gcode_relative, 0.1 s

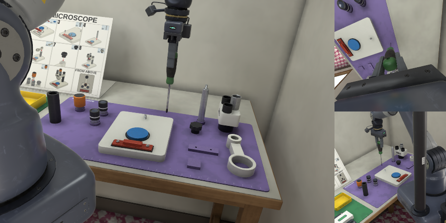R 627 72 966, -1 0 -100, 92 39 -1, 31. Base. Camera -58 -331 1177, 78 46 -43, 54 -84 9

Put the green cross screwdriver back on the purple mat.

G91 G1 X0.0 Y0.3 Z-2.8 A0.0 B0.2 C0.0 S21.6
